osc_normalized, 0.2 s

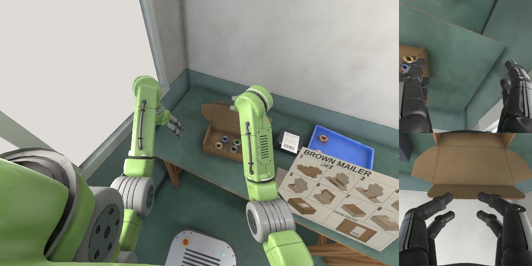R 638 -29 1085, 72 2 -70, -4 100 -1, 40, tips 18 -28 146, 18 28 146, -18 28 147, -18 -28 147. L 488 286 994, 13 1 -99, -13 99 -1, 126, tips 19 74 147, 18 -74 147, -18 -74 147, -18 74 147. Base. Camera 103 21 1573, 57 16 -81, 26 -96 0

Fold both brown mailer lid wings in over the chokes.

[0.001, -0.118, 0.013, -0.075, 0.038, 0.209, 0.36, 0.000, 0.000, 0.000, 0.000, 0.000, 0.000, 0.000, 0.000, 0.000, 0.000, 0.000, 0.000, 0.000, 0.000, 0.000, 0.000, 0.000, 0.000, -1.00, 0.000, 0.000, 0.000, 0.000, 0.000, 0.000, 0.000, 0.000, 0.000, 0.000, 0.000, 0.000, 0.000, 0.000, 0.000]
